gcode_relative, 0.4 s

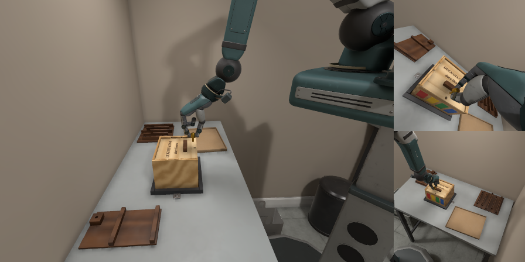R 372 323 977, 0 -4 -100, 69 72 -3, 2, tips 15 34 124, 16 60 126, 6 43 69. Base. Camera -87 677 1254, 71 -57 -42, -63 -78 -1

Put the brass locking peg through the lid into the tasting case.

G91 G1 X-0.6 Y-6.3 Z-16.0 A0.0 B0.3 C-0.7 S0.0
